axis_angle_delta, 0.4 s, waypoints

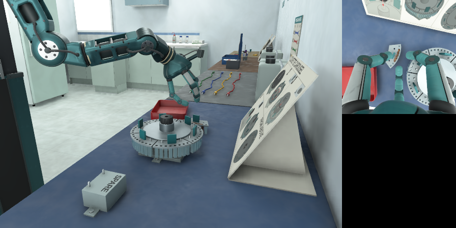R 491 328 126, 47 13 -87, -13 -97 -22, 38, tips 0 -27 152, 24 14 152, -23 14 152. Camera 797 -429 350, -43 84 -33, 89 45 0

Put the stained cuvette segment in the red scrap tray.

position: 0.2 1.9 -2.4; rotation: -0.94 -0.30 0.17 13.2; gripper: 3.7; thumb: 0.0 0.0 0.0; index: 0.0 0.0 0.0; middle: 0.0 0.0 -0.1
